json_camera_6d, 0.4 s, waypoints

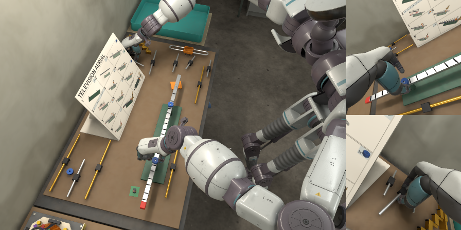R -238 -319 1577, -5 60 80, -99 -12 3, 13, tips 22 34 153, 24 81 154, 9 55 79. L -87 176 1130, -3 59 80, 99 13 -6, 28, tips 21 -22 154, 23 -86 154, 9 -55 92. Base. Camera 1119, 5 -59 -80
{"right": {"position": [-0.238, -0.319, 1.577], "rotation": [-0.115, 0.792, -0.599, -0.992, -0.123, 0.027], "gripper": 0.013, "thumb": [0.022, 0.034, 0.153], "index": [0.024, 0.081, 0.154], "middle": [0.009, 0.055, 0.079]}, "left": {"position": [-0.087, 0.176, 1.130], "rotation": [0.137, -0.794, 0.592, 0.990, 0.127, -0.059], "gripper": 0.028, "thumb": [0.021, -0.022, 0.154], "index": [0.023, -0.086, 0.154], "middle": [0.009, -0.055, 0.092]}, "base": [0.000, 0.000, 0.000]}

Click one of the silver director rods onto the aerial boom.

{"right": {"position": [-0.240, -0.318, 1.579], "rotation": [-0.115, 0.792, -0.599, -0.992, -0.121, 0.029], "gripper": 0.000, "thumb": [0.029, 0.075, 0.136], "index": [0.031, 0.042, 0.137], "middle": [0.009, 0.055, 0.078]}, "left": {"position": [-0.101, 0.176, 1.129], "rotation": [0.139, -0.794, 0.592, 0.990, 0.135, -0.052], "gripper": 0.000, "thumb": [0.022, -0.059, 0.145], "index": [0.022, -0.086, 0.154], "middle": [0.009, -0.055, 0.092]}, "base": [0.000, 0.000, 0.000]}
